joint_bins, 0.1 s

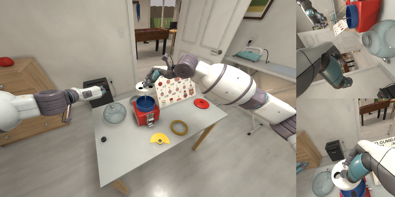R joints 94 45 -62 113 65 -54 75, 736 15 1050, -9 69 -72, 99 10 -3, 5, tips 24 41 152, 24 75 154, 9 56 79. L joints 136 78 -123 129 6 -31 13, 719 326 1004, 84 32 -44, -37 93 -2, 34, tips 21 -21 153, 22 -95 155, 9 -54 93. Torso joints 417. Base. Head 0 41. Camera 227 0 1377, 75 0 -66, 0 -100 0

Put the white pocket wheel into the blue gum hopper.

124 128 126 127 124 132 128 0 128 128 128 128 128 128 128 128 128 128 128 128 128 128 128 128 73 128 128 128 128 128 128 128 128 128 128 128 128 128 128 128
